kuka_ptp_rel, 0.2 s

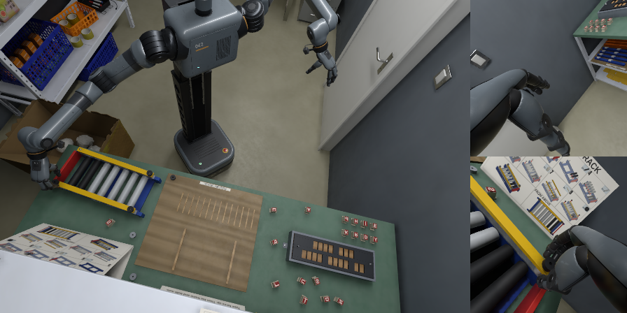R joints -28 49 50 66 70 -56 -29, 174 -828 108, 1 0 -100, 82 -57 1, 34, tips 17 22 124, 26 71 125, 6 75 125, -13 40 66. L joints 87 138 -96 128 -100 50 -139, 400 442 324, 0 0 -100, -90 -43 0, 96, tips 17 13 122, 29 -106 123, 6 -107 125, -18 -107 121. Torso joints 798. Base. Camera 854 -437 1178, -31 30 -90, 54 84 9

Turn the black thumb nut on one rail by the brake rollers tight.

R: PTP_REL {A1 1.12, A2 2.14, A3 0.92, A4 -5.41, A5 2.20, A6 -0.48, A7 -4.26}
R: GRIP(32.5)
R: SET_middle({middle_x 0.0, middle_y -1.5, middle_z 0.4})
L: PTP_REL {A1 -0.08, A2 -0.05, A3 -0.17, A4 -0.12, A5 -0.04, A6 -0.24, A7 -0.03}
SET_base({forward 0.0, left 0.0, turn_left -0.06})
